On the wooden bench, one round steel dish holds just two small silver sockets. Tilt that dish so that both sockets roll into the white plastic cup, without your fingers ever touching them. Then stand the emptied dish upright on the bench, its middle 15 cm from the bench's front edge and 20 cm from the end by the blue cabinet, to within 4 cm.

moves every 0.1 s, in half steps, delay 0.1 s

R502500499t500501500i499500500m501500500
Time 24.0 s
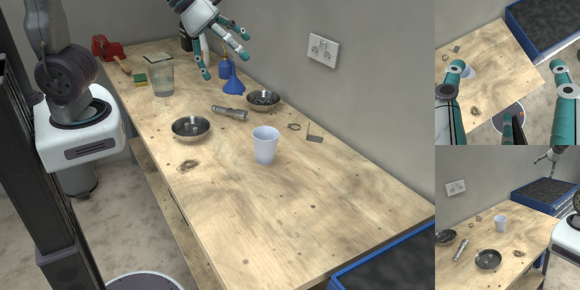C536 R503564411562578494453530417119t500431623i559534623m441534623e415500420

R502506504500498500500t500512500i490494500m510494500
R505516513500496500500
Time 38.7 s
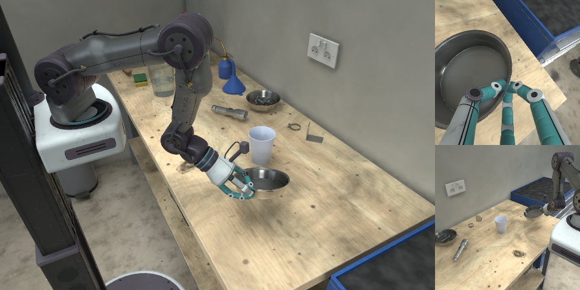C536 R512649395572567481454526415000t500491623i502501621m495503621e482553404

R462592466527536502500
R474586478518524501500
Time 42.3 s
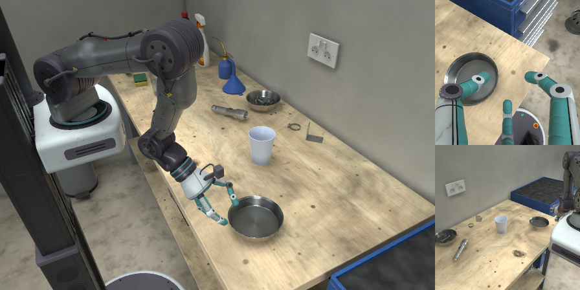C536 R497647382563572471429539442055t500466623i530517623m470517623e477552391

hold
hold
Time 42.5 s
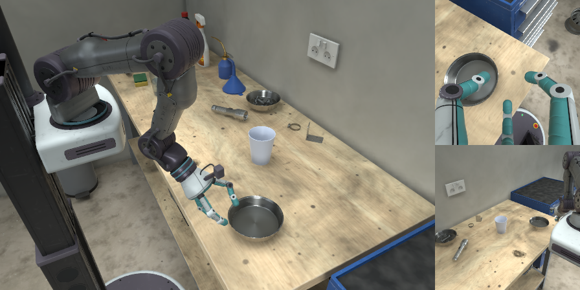C536 R497647382563572471429539442055t500466623i530517623m470517623e477552391

hold
hold
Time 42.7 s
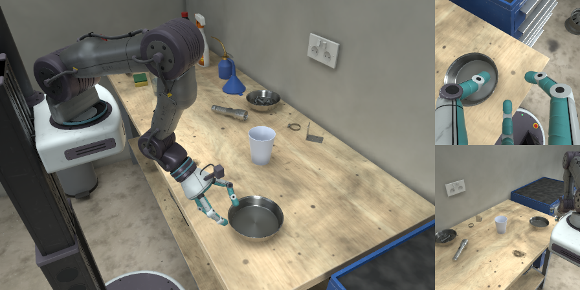C536 R497647382563572471429539442055t500466623i530517623m470517623e477552391

hold
hold
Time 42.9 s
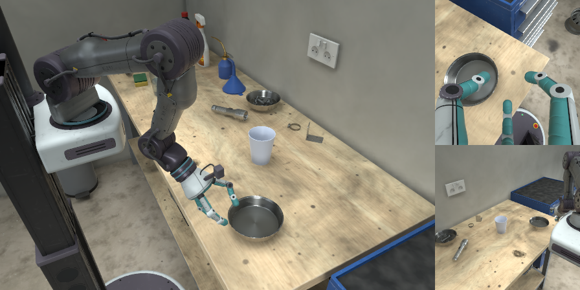C536 R497647382563572471429539442055t500466623i530517623m470517623e477552391

done
